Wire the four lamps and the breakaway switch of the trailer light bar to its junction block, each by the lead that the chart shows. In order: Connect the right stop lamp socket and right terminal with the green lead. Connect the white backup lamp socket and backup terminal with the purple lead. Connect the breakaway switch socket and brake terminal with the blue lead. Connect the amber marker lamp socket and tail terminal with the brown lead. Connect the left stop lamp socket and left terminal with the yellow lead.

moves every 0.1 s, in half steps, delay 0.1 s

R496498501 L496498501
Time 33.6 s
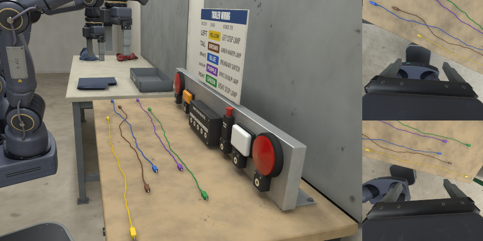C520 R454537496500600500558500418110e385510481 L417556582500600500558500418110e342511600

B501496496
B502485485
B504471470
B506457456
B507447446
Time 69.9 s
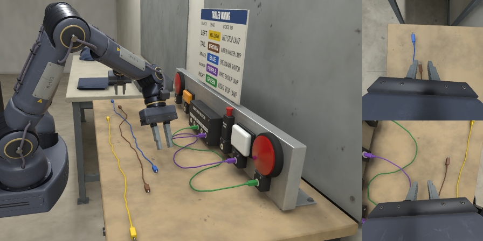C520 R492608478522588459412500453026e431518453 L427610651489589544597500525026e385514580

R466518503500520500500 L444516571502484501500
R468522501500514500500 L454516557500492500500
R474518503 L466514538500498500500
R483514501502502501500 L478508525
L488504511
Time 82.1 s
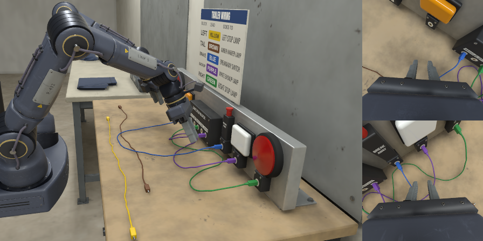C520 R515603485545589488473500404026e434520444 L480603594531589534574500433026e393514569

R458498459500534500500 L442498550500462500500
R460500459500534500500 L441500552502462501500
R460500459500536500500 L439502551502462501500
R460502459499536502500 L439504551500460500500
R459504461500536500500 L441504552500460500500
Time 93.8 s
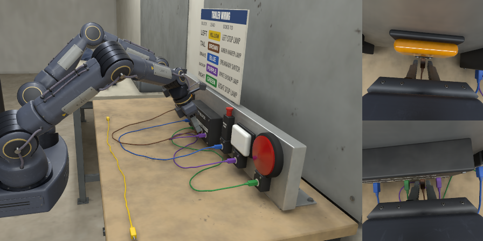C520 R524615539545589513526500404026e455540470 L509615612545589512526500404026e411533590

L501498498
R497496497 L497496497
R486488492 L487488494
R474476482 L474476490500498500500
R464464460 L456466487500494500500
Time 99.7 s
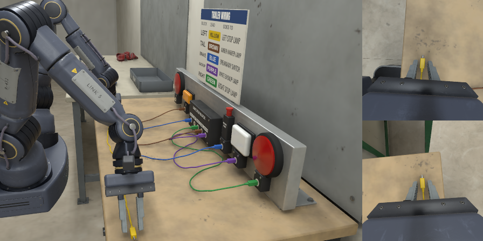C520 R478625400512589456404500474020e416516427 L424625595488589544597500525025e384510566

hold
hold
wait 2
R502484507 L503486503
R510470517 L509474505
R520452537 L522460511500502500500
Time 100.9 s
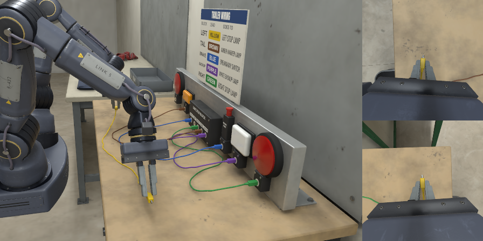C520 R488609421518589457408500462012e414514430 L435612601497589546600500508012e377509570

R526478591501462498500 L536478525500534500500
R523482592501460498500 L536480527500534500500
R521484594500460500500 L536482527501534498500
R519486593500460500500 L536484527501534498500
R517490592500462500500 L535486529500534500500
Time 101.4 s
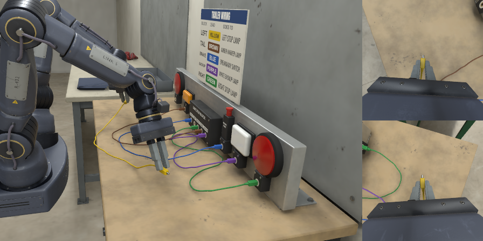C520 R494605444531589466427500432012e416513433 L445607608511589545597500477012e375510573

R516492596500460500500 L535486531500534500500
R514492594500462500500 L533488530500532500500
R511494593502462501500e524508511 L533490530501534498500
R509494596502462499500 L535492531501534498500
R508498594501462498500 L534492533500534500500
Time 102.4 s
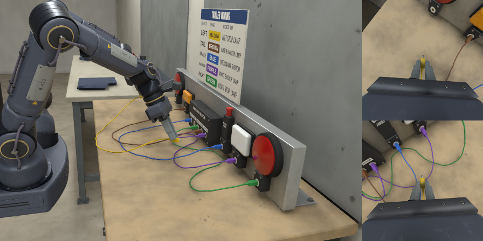C520 R501604495546589494489499401012e429517444 L463604624535589531567500425012e379513581

R502502594502462499500 L528500533500534500500
R501504596500460500500 L528502533500534500500
R502506601500460500500 L528504533501534498500
R503508605502470501500e545530544 L528506533501534498500
R504510609502478499500e545534559 L529506536500534500500
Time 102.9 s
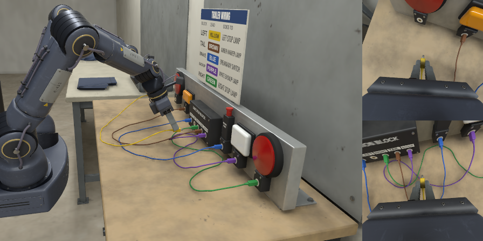C520 R502605521545589510522500402012e439523453 L471605633542589519541499409012e384518590

R505512610e541536574 L537512546502528501500
R507514612501496498500 L548520558502520501500
R512520608 L554528559500510500500
R516522596 L551528552
R522522581 L547526539
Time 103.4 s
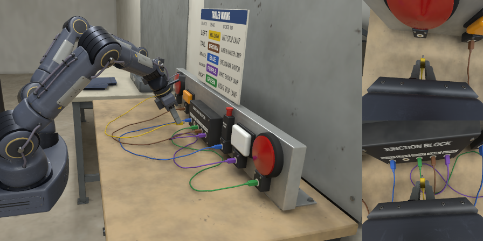C520 R505610550545589512526500403012e448533475 L484611647544589512527499404012e395531601

R526522560 L541522524
R525518534 L530514513502500499500
R520512516 L521508506
R513504504 L510502503
R504502499
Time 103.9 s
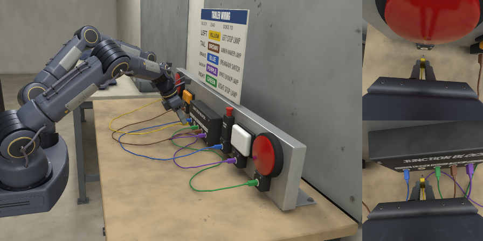C520 R511615559545589512526500404012e451541484 L491615651544589512527500404012e402537604

hold
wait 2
L499498498
R499496496 L499498496
R500496494 L500496494
hold
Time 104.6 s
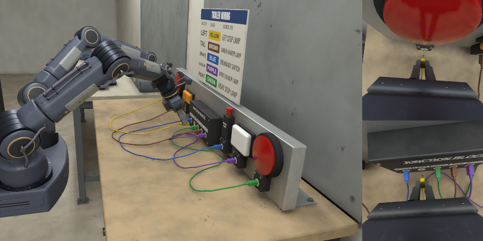C520 R511615559545588512526500404012e451541484 L491615651544589512527500404012e402537604

L499496498
hold
hold
R506500502 L505498497
R512500503 L513496500
R514500502 L515498500
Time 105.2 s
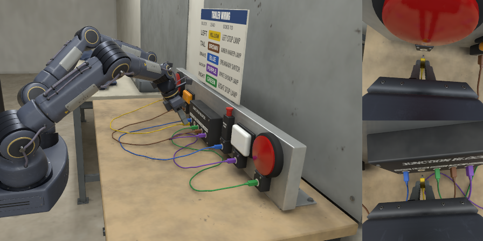C520 R513615559545589512526500403012e451542485 L493615651544589512527500404012e403538604

R514498502 L514498502
R514498502 L512498501
R514498502 L514496502
R514498502 L514498502
R518498501 L518498503
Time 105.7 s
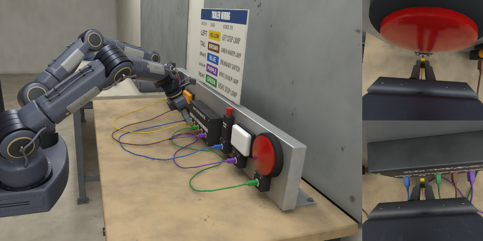C520 R516615560544589512526500404012e453545486 L496615652544589512527500404012e407541604

R522498502 L522498504
R526498503 L526498505
R526500505
hold
hold
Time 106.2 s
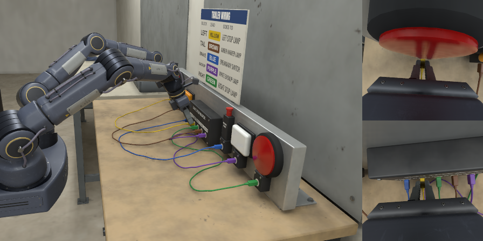C520 R517615561543590511526499404012e453548488 L498615653543590512527500404012e409544604

R504498499 L504498499
R495496496 L495498496
R493496496 L493498496
hold
hold
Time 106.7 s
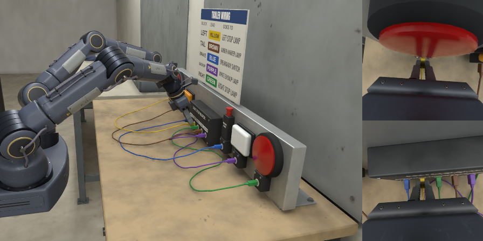C520 R517615561545589512526500404012e453545487 L498615653544589513527500404012e407542604

hold
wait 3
R497496497 L497496497
R499496498500500500514 L499496498500500500514
hold
hold
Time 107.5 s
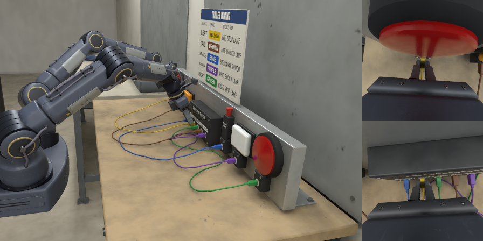C520 R517615561545588512526500404020e453545487 L498615653545589513527500404012e407542604

R499496498 L499496498
hold
hold
R497498497 L497498497
R488488492 L489490495
R477474487e497484482 L478478491
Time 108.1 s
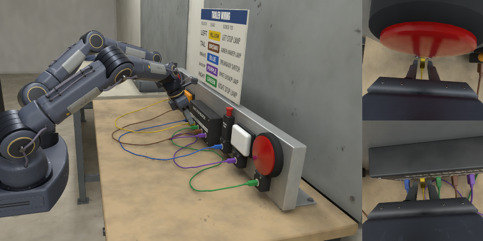C520 R517614561545589512526500404026e452544486 L497615653545589513527500404026e406541604

R465456477 L466462488
R456446466 L456450485
R449436452 L445440482
R447434439499500502522 L435436481499500502522
R451436425 L430436477
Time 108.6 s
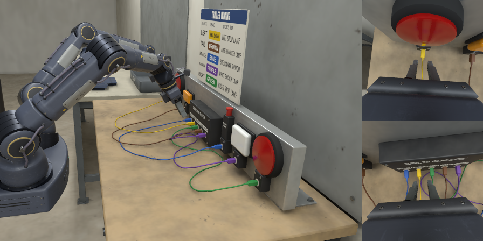C520 R507602553545588512526500404026e446531474 L487604650545588513527500404026e395529600

R453442420500500500540 L428438477500500500540
R457446412500500500540 L426442476500500500540
R459450411499500502540 L424444476500500500540
R464454410499500502540 L426450476500502500540
R466458411499500502540 L430454477498502501540
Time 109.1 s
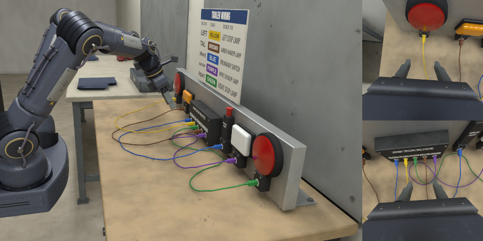C520 R495587532545588513527500404067e433519453 L467589644545588513527500404077e376518593

R471466421500500500535 L441462481498500501500
R479474436 L453470484
R484482454 L465478490
R489488468 L475484493
R494494484 L487492496
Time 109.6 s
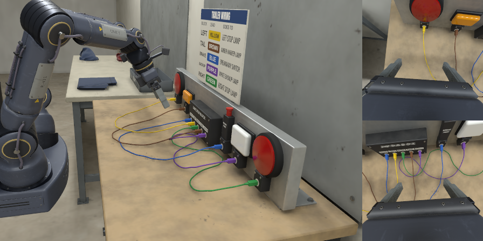C520 R489580515545588513527500404110e422514441 L455581641545589512527500404110e366514588

hold
hold
hold
hold
hold
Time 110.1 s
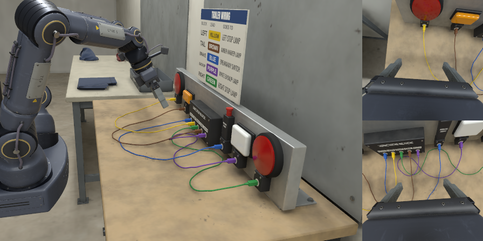C520 R489580514545588513527500404110e422514441 L454580641544589512527500404110e366514587

hold
hold
hold
hold
hold
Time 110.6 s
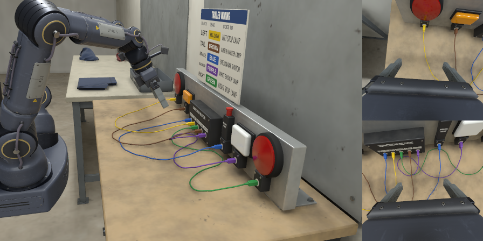C520 R489580514545588513527500404110e422514441 L454580641544589512527500404110e366514587

done
